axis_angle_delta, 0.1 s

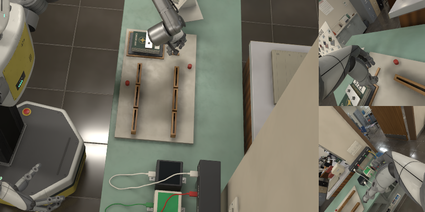R 388 -430 373, 53 76 -37, 72 -64 -26, 104, tips 9 -10 133, 25 112 135, 7 113 135, -11 113 131. L 647 344 87, -1 0 -100, -47 -88 0, 38, tips 14 -23 134, 25 -78 136, 7 -78 136, -11 -44 71. Base. Camera 719 -833 1799, -4 46 -89, 97 22 7

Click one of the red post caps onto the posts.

right position: 0.0 0.0 0.0
left position: 2.1 -0.6 -0.7; rotation: 0.01 0.01 1.00 10.0; gripper: 3.9; thumb: 0.0 0.0 0.0; middle: 0.0 0.0 0.0; ring: 0.0 0.0 0.0
base: 0.0 0.0 0.0
